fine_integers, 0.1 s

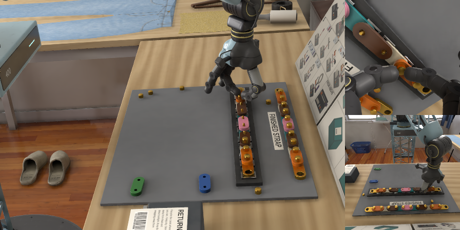R 753 129 804, -5 5 -100, -71 70 7, 7, tips 0 -18 158, 30 99 175, 0 12 160, -30 99 175. Camera 714 -1305 1512, -10 88 -47, 99 6 -9
75335,12882,80381,12062,-28682,-1031,719,0,-1800,15797,3034,9857,17530,0,1249,16046,-3034,9860,17527

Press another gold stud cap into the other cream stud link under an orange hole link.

75336,12874,80341,12060,-28684,-1033,1035,0,-2010,15778,3034,9847,17537,0,1443,16073,-3034,9850,17534
